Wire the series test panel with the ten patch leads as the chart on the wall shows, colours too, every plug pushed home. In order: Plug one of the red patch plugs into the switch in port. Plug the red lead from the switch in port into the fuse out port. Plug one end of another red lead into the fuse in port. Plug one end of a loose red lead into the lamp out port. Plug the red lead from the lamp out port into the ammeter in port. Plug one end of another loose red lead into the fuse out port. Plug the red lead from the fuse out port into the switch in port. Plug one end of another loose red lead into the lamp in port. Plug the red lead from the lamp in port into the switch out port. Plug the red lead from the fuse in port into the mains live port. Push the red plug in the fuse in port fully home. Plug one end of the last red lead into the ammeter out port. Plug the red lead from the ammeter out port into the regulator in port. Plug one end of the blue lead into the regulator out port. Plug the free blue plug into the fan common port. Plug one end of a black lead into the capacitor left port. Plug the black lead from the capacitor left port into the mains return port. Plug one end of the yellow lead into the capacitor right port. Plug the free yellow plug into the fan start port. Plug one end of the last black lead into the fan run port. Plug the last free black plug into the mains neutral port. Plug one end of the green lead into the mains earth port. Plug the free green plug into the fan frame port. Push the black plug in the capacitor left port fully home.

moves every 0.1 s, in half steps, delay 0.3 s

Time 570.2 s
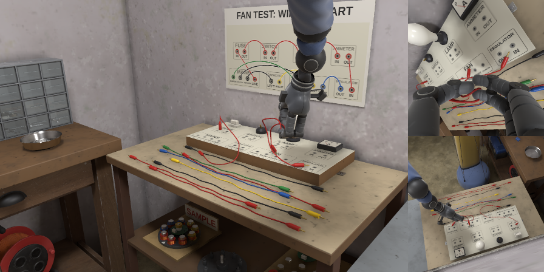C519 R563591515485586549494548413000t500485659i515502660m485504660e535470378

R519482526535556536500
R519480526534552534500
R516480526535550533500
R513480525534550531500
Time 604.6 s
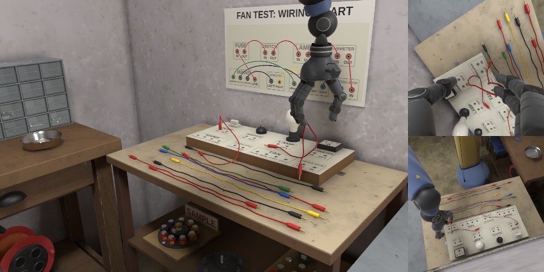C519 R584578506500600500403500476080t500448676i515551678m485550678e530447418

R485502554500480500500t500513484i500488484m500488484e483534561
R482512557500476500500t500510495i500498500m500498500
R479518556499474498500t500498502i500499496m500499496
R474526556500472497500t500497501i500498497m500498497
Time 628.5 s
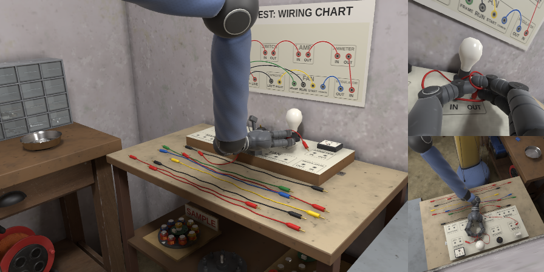C519 R572610551587511549550473418000t500491660i515500658m485514662e515499442

R497506500498502507500
R496510498500502506500
R496512498
R494514500
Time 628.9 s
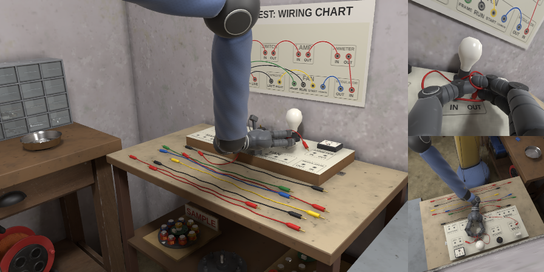C519 R572610551586513548550475417000t500491660i515500658m485514662e516499439

R494516500498498501500
hold
R496510498
R496508498
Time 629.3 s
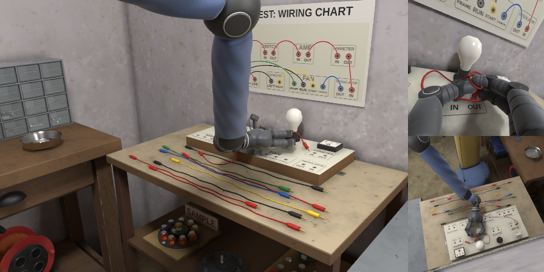C519 R572610551587515548550476417000t500491660i515500658m485514662e516500439

hold
hold
R496502498
R497496500t500517487m500481490
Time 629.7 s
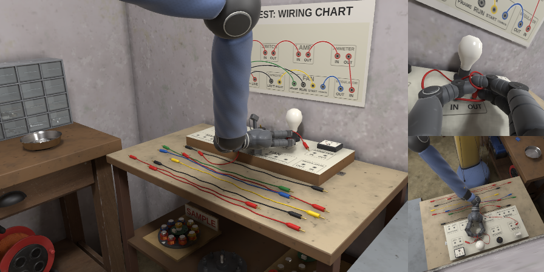C519 R572610551586515548550475417000t500491660i515500658m485514662e516499439

Rt500511491i500499497m500485492
Rt500498497i500510501m500496496
Rt500489500i500513501m500504497
Rt500488499i500515503m500505498
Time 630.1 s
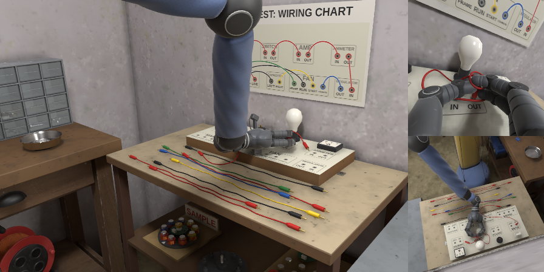C519 R572610551586515548551475417000t500491660i515500658m485514662e517499438

Rt500490500i500519505m500505499
Ri500519505m500504499
Rt500499500i500518505
Ri500514504m500500501
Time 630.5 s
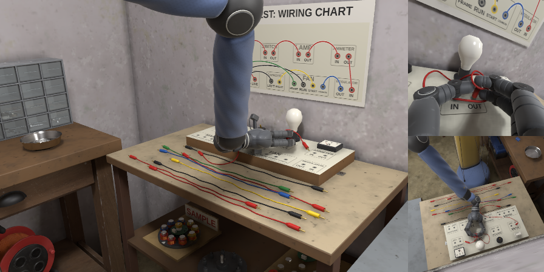C519 R572610551586516548551476417009t500482659i515509656m485518660e517499439

Ri500511504
Ri500509504
Rt500503499i500499499m500500499
Rt500506498i500491497m500497498
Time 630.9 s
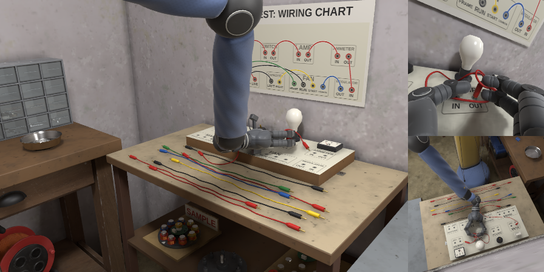C519 R572610551586516548551476417020t500479658i515523659m485521660e517499438

Rt500509496i500487495m500495497
Rt500511495i500487495m500492496
Rt500507496i500492497m500494497
Rt500503499i500497499m500497499
